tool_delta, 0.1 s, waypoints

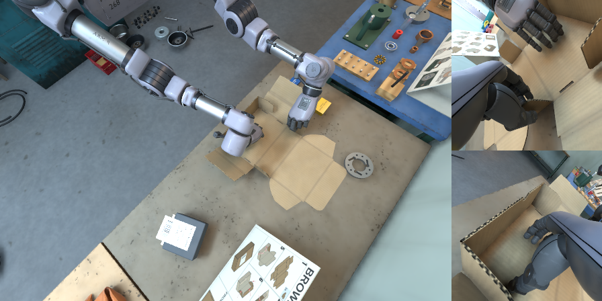R 46 785 343, 1 100 -1, 53 0 85, 78, tips 15 0 125, 25 94 125, 5 92 124, -15 95 122, -37 90 109. L 246 752 392, 19 97 -16, 65 0 76, 18, tips 15 -31 124, 22 -64 125, 5 -63 125, -11 -40 66, -27 -37 59. Base. Camera 802, -5 93 35, 100 5 0

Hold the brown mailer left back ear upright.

R503501519504499503486t500504500i500497501m500501501r500500500l500504499 L501501500501500500488t500494500i500506500m500508500r500500500l500500499 B500500500
